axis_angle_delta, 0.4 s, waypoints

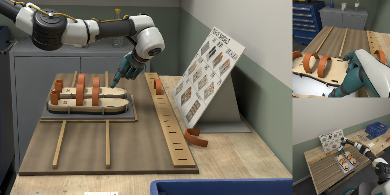R 347 -514 99, -32 46 -83, 83 56 -1, 67, tips 15 -9 124, 15 103 125, 7 43 74, -10 40 66, -21 39 60. Base. Camera -905 -1533 525, 78 55 -29, 58 -81 3

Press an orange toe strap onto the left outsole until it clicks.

position: -0.4 0.2 0.2; rotation: 0.72 -0.13 0.68 0.4; gripper: 6.8; thumb: 0.0 -0.1 0.0; index: 0.0 0.0 0.0; middle: 0.0 0.0 -0.1; little: 0.0 0.0 -0.1
base: 1.1 -0.7 1.1
